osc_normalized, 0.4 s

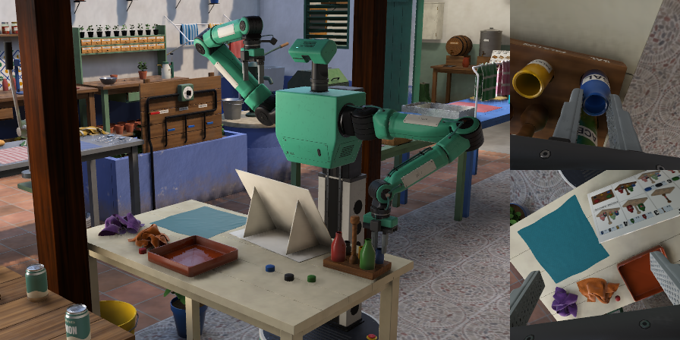R 304 -133 621, -4 0 -100, 30 96 -1, 110. L 334 492 76, -1 0 -100, -10 100 0, 25. Base. Camera 2198 1655 887, -71 -67 -24, -68 73 -1

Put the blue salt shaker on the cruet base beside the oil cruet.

[-0.001, -0.003, 0.000, 0.000, 0.000, 0.000, -1.00, 0.001, -0.001, -0.017, 0.000, 0.000, 0.000, 0.99, 0.000, 0.000, 0.000]
